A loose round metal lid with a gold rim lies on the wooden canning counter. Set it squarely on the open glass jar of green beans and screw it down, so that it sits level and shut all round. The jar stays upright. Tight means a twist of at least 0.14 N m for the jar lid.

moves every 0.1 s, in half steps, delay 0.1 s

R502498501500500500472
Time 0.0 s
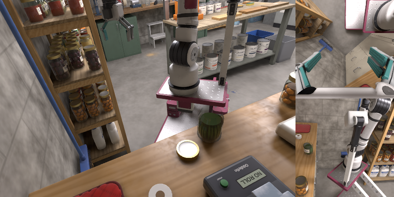C534 R462553451501600500591500458120e546481473

R505498493500490500500
R512502479500474500500
R519504462500464500500
R526506450500462500500
R532508440500462500500
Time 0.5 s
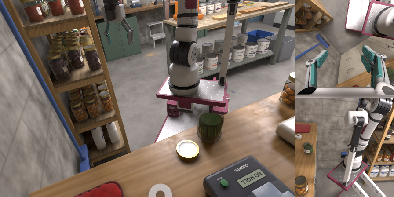C534 R465554445501600501597500477092e547481474

R534510434499462502500
R537512430500462500500
R537510430498462499500
R535510432498462499500
R536510428498462499500
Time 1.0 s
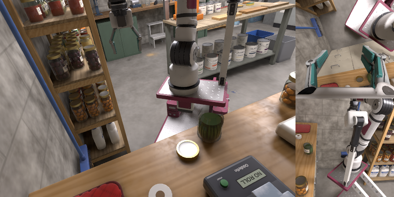C534 R474557427500600501599500513092e546481476

R535510429498462499500
R538510429497462500500
R538510429499462502500
R535510429500462500500
R535510429498462499500
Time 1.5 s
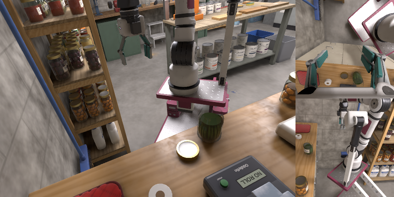C534 R484561407499600501588500548092e541480472

R535510432498464499500
R535510432498462499500
R537510430498462499500
R535510429497462500500
R536510428497462500500
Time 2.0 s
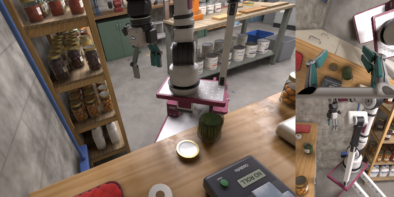C534 R494565387500600501565499576092e536479462

R537510430500462500500
R535508432500462500500
R535510432498462499500
R538510429498462499500
R535512429497462500500
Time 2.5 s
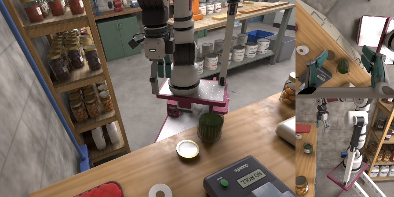C534 R504568368500600501534499594092e534479447

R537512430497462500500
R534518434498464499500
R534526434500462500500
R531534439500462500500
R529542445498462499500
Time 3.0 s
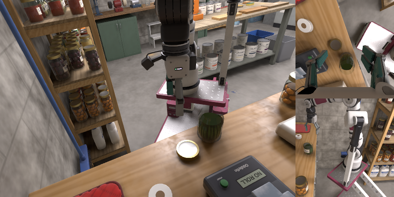C534 R513575349499600501498499600092e533481430

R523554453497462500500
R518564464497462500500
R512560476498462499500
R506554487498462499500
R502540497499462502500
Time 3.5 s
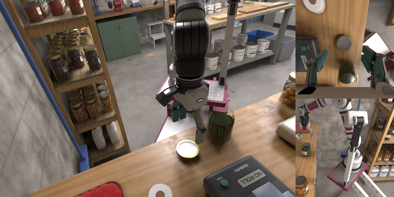C534 R518591338500600501463500593092e532486415

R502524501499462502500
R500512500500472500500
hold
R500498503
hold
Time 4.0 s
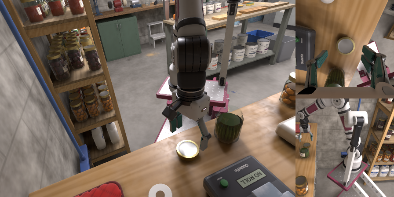C534 R519596337500600500442499582092e531488411

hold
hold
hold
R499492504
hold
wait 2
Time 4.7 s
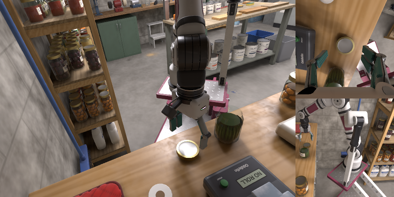C534 R519596338500600500443500582092e531488412

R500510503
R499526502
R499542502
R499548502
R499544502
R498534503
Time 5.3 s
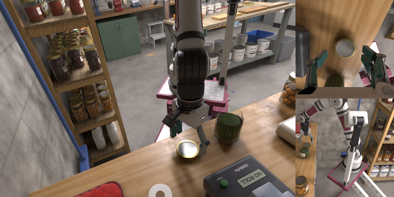C534 R518605338500600501443499582092e530490407

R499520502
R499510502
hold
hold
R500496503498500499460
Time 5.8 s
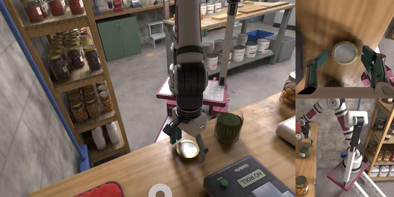C534 R518611338500600500443499582092e529492404

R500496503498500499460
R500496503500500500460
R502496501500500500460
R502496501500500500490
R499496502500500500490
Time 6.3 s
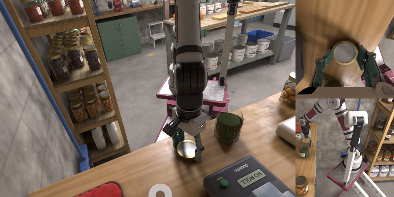C534 R518611338500600500443500582067e529492404

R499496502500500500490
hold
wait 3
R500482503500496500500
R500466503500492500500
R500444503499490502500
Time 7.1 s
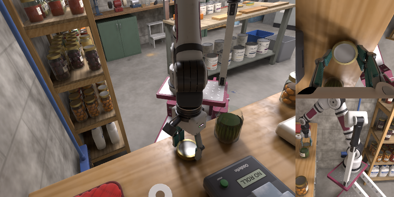C534 R518609338500600500441500581067e529491405

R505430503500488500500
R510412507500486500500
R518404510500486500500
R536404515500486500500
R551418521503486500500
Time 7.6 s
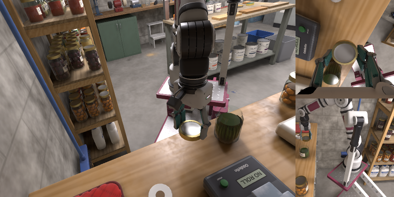C534 R521587339500600499432500573067e531486416

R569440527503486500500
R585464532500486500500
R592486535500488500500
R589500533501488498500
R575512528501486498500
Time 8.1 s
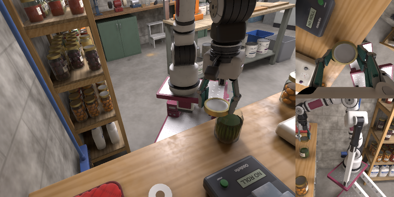C534 R543577347499600500423500564067e536482428

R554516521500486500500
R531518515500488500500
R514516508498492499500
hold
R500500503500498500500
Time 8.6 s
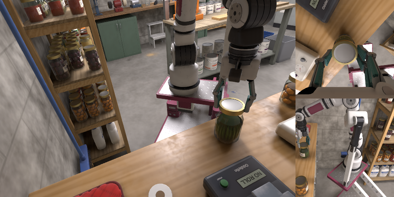C534 R553582351500600500417500555067e538481429

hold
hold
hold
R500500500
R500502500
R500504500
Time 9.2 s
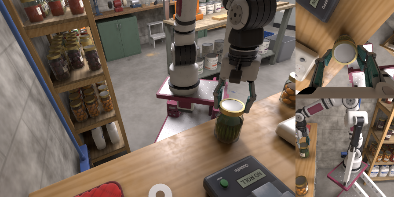C534 R553582350499600500416500555067e538481429

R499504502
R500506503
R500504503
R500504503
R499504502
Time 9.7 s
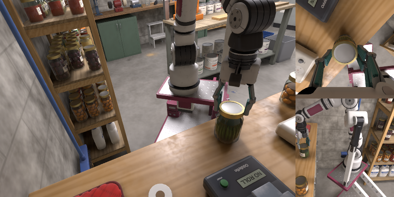C534 R553584350499600500416499555067e538482427

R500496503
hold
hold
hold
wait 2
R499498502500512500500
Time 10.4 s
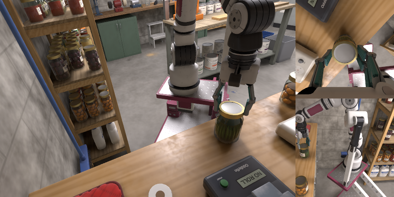C534 R553584350500600500416500555067e538482428

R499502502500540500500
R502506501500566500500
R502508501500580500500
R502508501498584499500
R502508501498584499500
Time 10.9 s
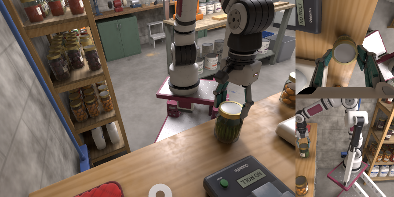C534 R553585350500600500454500589067e539482427

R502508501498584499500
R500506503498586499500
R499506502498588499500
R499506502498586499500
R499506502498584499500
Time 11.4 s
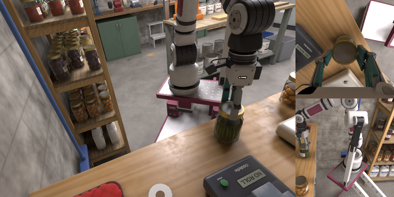C534 R553585350499600500532500595067e540482427

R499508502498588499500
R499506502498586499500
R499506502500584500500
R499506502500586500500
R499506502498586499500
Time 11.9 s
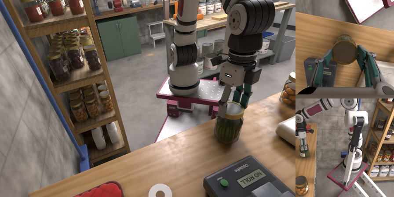C534 R553585350500600501590500543067e541482427

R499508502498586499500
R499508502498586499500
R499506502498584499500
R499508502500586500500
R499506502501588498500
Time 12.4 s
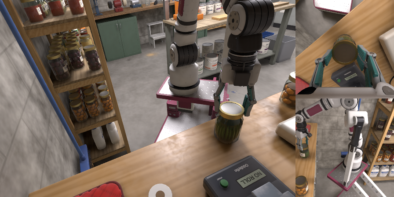C534 R553585350500600501594500465067e542482427

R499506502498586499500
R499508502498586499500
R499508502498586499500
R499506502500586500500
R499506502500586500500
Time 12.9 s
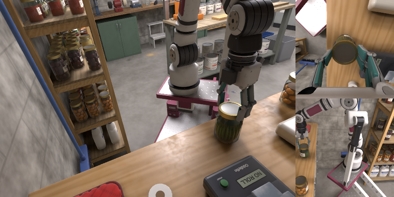C534 R553585350500600501539501408067e543482427

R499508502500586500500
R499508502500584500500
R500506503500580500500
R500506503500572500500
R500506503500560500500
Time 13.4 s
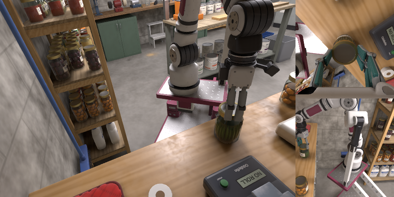C534 R553585350500600501464501407067e544482427

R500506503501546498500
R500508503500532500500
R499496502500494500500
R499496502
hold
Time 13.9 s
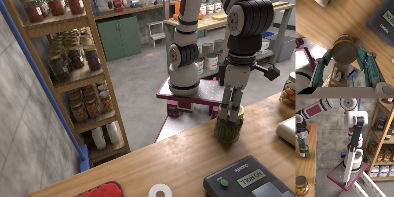C534 R553585350500600501445501416067e545482428

hold
hold
R500496503500498500529
hold
hold
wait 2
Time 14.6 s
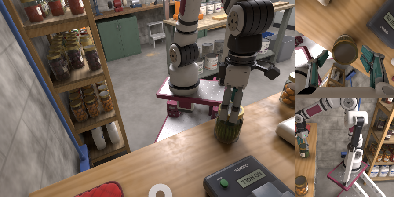C534 R553585350500600501446501416096e545482428

hold
hold
R500482503
R500464503
R499446502
R499434502
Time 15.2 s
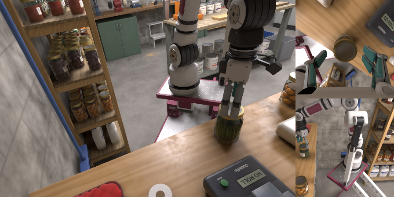C534 R553581350500600501446501416096e544482429

R499426502
R499430504
R499442504500502500500
R499454502
R500474500
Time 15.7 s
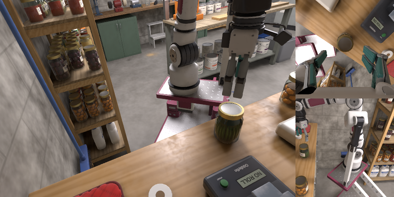C534 R553563350500600500446501416096e542480435

hold
hold
hold
hold
hold
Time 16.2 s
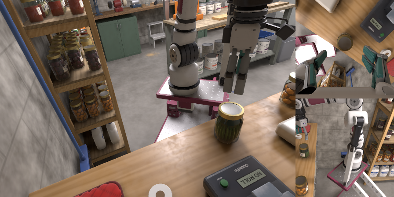C534 R553562350500600501446501416096e542480435

hold
hold
hold
hold
hold
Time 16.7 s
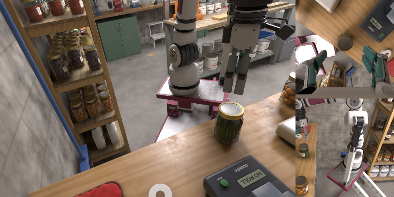C534 R553562350500600501446501416096e542480435

done
